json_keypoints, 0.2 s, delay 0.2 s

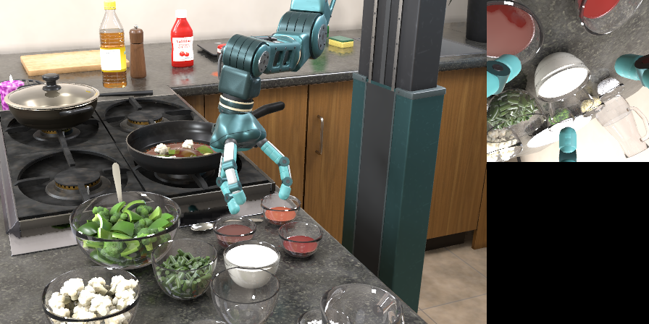R 513 366 103, 6 59 -80, -23 79 57, 91, tips 0 -54 153, 47 27 152, -47 27 152. Base. Camera 1029 1269 582, -45 -81 -37, -88 48 1
{"arm": {"points": [505.3, 295.4, 199.8, 525.2, 322.3, 71.8, 500.1, 410.5, 134.8], "thumb": [0.0, -53.8, 152.6], "index": [46.7, 27.0, 152.5], "middle": [-46.8, 27.0, 152.3]}, "base": [0.0, 0.0, 0.000]}

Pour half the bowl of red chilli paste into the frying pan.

{"arm": {"points": [524.0, 298.6, 205.7, 553.9, 317.9, 78.2, 481.3, 391.2, 121.3], "thumb": [0.0, -54.5, 152.6], "index": [47.1, 27.0, 152.5], "middle": [-47.2, 27.1, 152.3]}}
